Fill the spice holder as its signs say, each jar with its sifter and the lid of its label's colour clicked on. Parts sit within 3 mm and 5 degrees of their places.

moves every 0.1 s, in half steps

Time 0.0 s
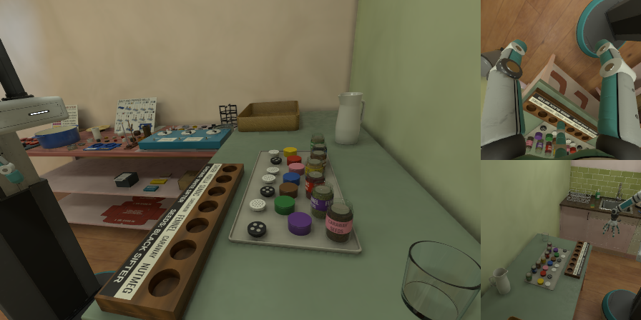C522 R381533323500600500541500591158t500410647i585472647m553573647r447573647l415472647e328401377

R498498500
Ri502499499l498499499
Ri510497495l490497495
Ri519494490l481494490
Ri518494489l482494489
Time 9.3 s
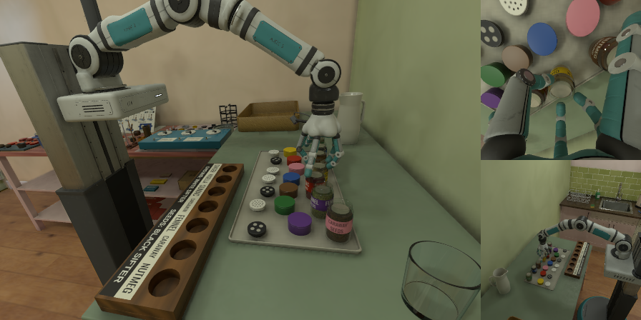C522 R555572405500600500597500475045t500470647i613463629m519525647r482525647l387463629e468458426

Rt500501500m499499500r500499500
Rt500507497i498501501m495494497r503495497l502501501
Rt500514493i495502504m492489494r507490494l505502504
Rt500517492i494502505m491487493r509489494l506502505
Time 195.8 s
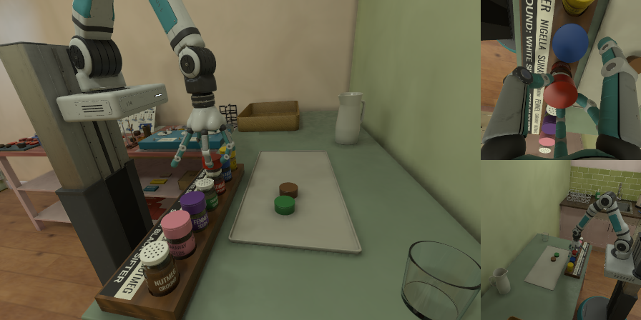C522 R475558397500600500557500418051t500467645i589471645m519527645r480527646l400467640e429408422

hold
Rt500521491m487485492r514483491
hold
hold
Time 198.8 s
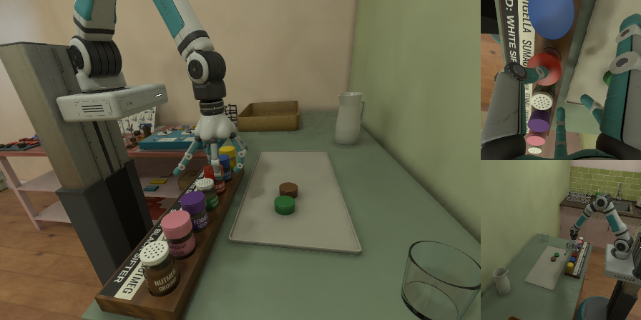C522 R481561387500600500558500419076t500454647i612463630m527537647r473537646l390464632e433413417

R498526500i501500499l496499496
R498534502l496499496
R498542500l496499496
R498542498t500497503
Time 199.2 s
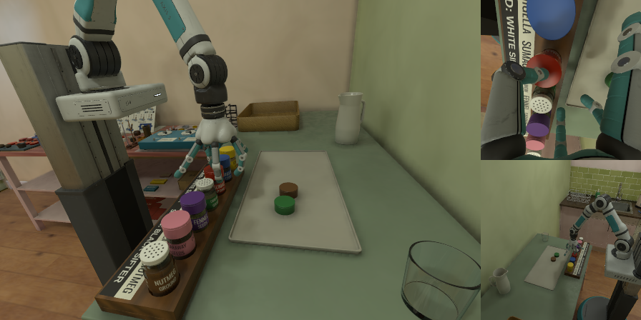C522 R481563388499600503558503419074t500456643i613463629m527537647r473537646l390464632e436416415

hold
R501538496t500495505
Rt500494506
R499534496t500495505
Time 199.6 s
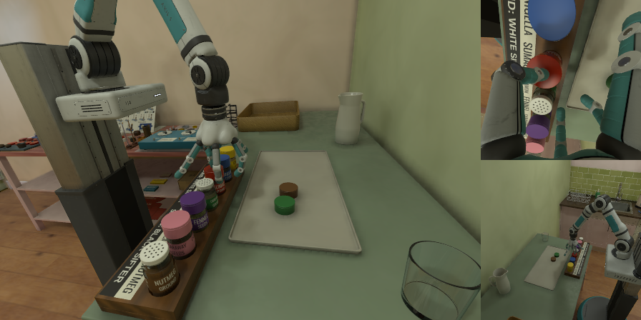C522 R481564388497600505558506419074t500456644i613463629m527537647r473537646l391465632e436416414

R498514498t500496503m499499500r501499500
R498494498t500501501i498501502m497496499r503496499l498499498
R498484498t500505500i494502505m495493498r505493499l501500501
R498476500t500500501i501500500m501501500r499501500l498499498
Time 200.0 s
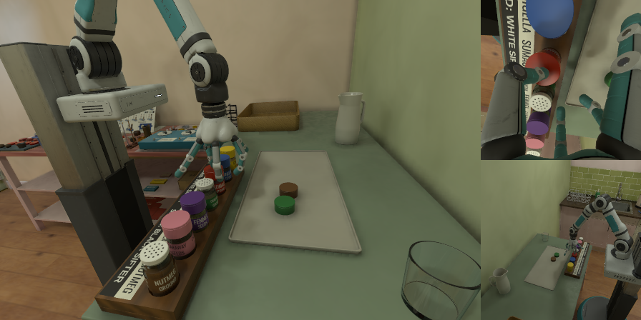C522 R482562387499600502558502419068t500457646i611464631m524534646r475534646l391465633e434414416

R506470503r498503501l496499496
R517474507498496498500
R545486511498492500500
R573500515500490500500
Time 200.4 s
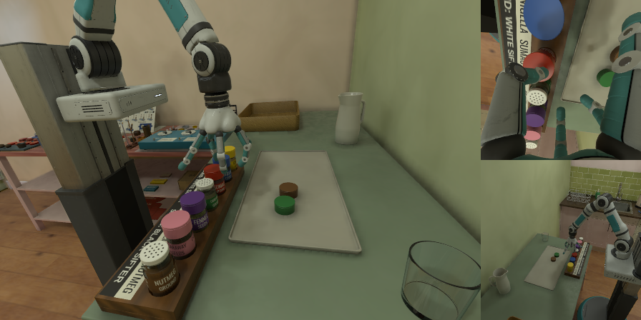C522 R487557388500600500560500420074t500455647i613464629m526537646r474536647l391465633e434413419

R590516520500488500500
R598526521500484500500
R602530524500484498500
R602534524500484498500
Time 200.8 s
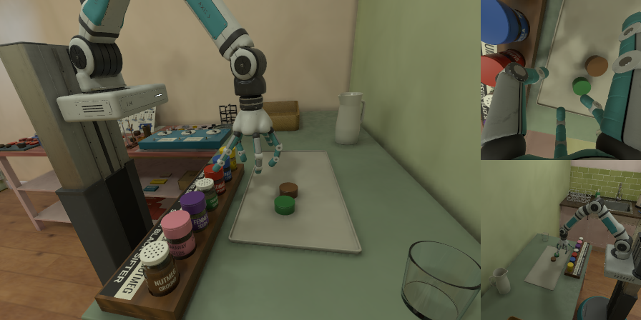C522 R508562393500600500569500427074t500455647i613464629m526537647r474536647l391465633e446423420

R596544523500486498500
R588554520500488498500
R567560514500490498500
R541560508500492498500
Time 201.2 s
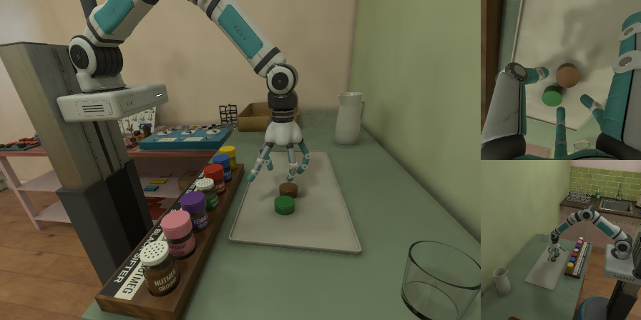C522 R527574397499600500575501434074t500455647i613464629m526537647r474536647l391465633e459439421

R518546503
R506528501
R500512500
hold
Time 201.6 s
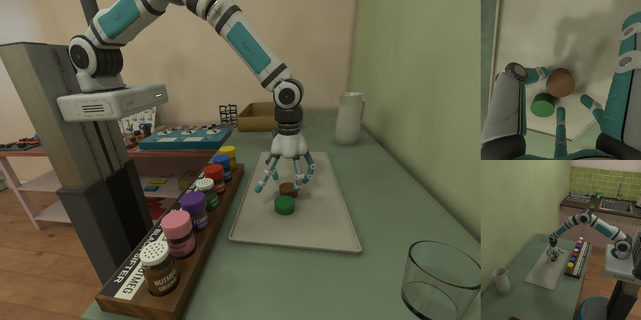C522 R530581398500600500576500435074t500455647i613464629m526537647r474536647l391465633e462445420

hold
hold
hold
R498518500t500504500m498497500r502497500
R498536500t500507500m496494500r504494500
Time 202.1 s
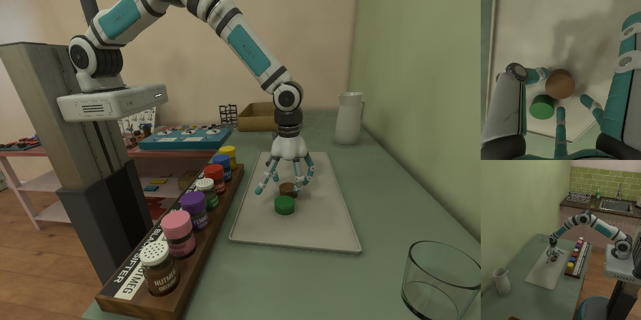C522 R530584398500600500576500435071t500457647i613464629m526536647r475535647l391465633e463446420

R498534500t500510500m494492500r506492500
R498520500t500505500m496495500r503496500
Rt500505500m497496500r503496500
Rt500501500m500499500r501499500
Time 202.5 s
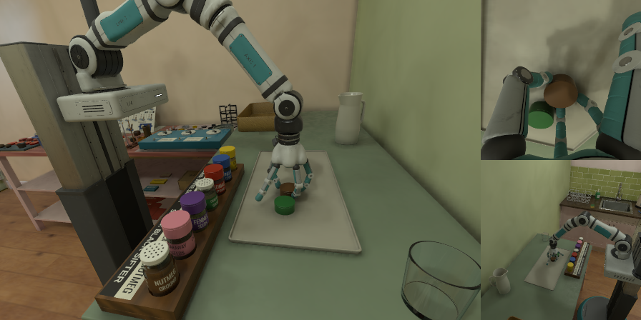C522 R530588398500600500576500435055t500465647i613464629m521529647r479529647l391465633e464450420

R498498500t500510496i497501502m495493497r506492497l498499498
Rt500518492i494502505m491487494r510486494l501500500
Rt500521491i494502505m489485493r511484493l504501503
R498496500t500518492i494502505m490486494r510486493l505502504
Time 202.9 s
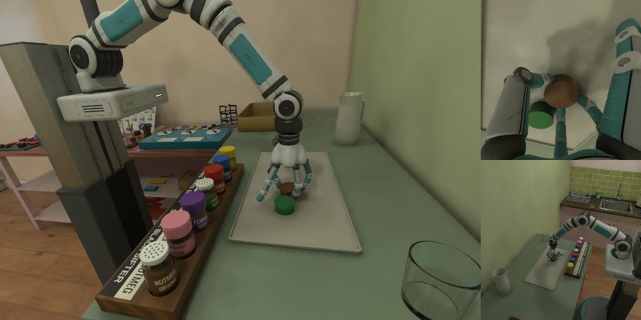C522 R530588398500600500576500435051t500467646i607466634m520528646r480527646l397466637e464450420

R498484500i494502505l503501503
R496468497t500517493i494502504m491487494r509487494l502500501
R491446493t500516493i494502504l501500500
R486430486500502500500i493502504m492488494r509488494l502501501
